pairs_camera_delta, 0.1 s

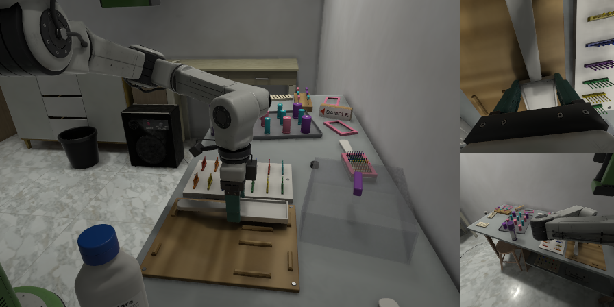R 14 119 711, 3 89 45, 15 -44 88, 67. Base. Camera 1314, -3 -89 -45

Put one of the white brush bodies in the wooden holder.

position x=+0 y=+4 z=+2 rotation rx=-0.4 ry=+0.4 rz=-0.8 grip=-6 | base forward=+0 left=+0 turn_left=+0.0
